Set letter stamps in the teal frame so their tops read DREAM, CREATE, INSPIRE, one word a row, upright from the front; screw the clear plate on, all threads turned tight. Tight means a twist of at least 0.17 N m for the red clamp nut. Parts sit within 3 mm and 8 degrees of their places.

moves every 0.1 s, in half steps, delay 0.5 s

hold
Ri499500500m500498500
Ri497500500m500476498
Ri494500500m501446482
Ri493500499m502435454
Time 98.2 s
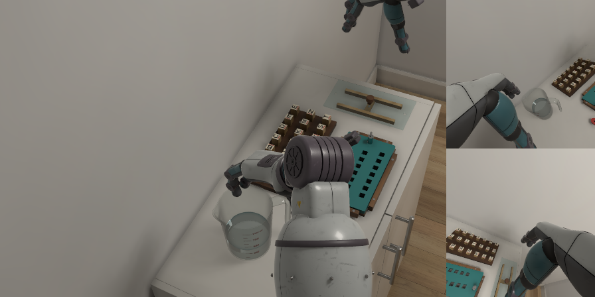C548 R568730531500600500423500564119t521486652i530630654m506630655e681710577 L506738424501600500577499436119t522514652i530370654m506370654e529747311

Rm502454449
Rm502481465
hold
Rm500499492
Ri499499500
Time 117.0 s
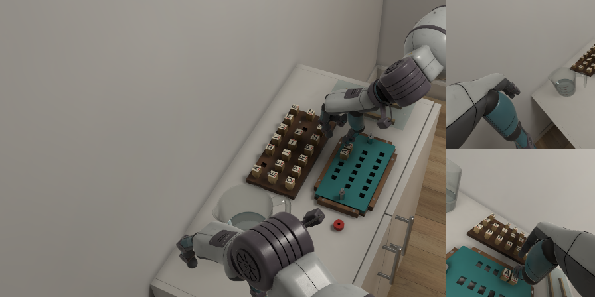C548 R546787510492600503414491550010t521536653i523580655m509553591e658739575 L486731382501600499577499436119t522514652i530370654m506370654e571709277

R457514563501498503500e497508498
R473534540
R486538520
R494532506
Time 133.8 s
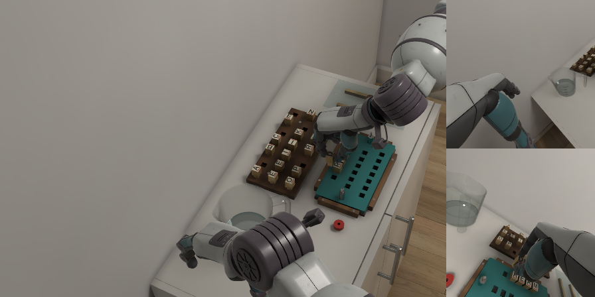C548 R542784488493600503413492549003t521542653i524575655m509555580e639735567 L486731382501600499577499436119t522514652i530370654m506370654e571710277

hold
hold
R501502498501502503500
R504504498502504508500
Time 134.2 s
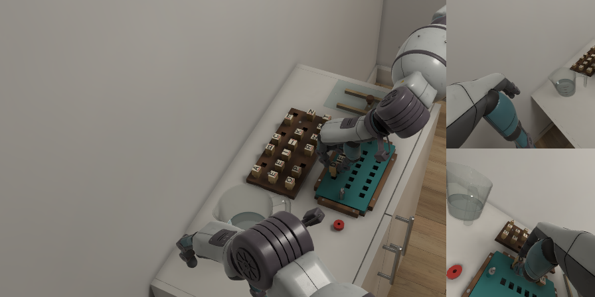C548 R543790486493600502413493549003t521542653i524575655m509555580e638739567 L486731382501600499577499436119t522514652i530370654m506370654e571709277

R505506496504504509500
R503506499e500500500
R500506500e500496500
R500508500
R500510500
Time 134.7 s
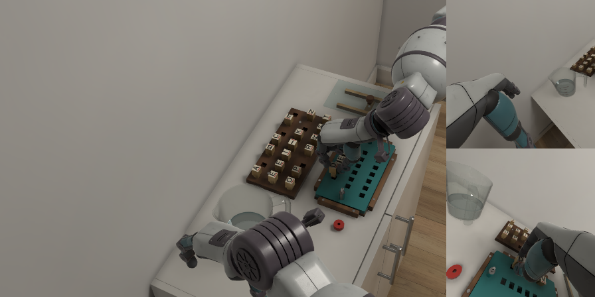C548 R543790486493600503413492549003t521542653i524575655m509555580e638739567 L486731382501600499577499436119t522514652i530370654m506370654e571709277

R500510500
R500510500
R500510500
R500510500
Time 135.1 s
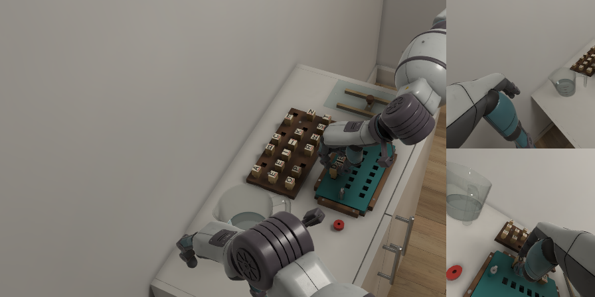C548 R544792486489599504415488551003t521542653i524575655m509555580e638740567 L486731382501600499577499436119t522514652i530370654m506370654e571709277

R500510500
R500508500
hold
hold
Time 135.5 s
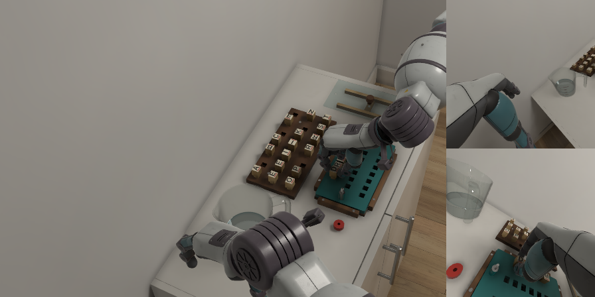C548 R544794486489599504415488551003t521542653i524575655m509555580e638741566 L486731382501600499577499436119t522514652i530370654m506370654e571709277

hold
Rt501504499i500496499
Rt501500500i500499500
Rt500499500i500501500
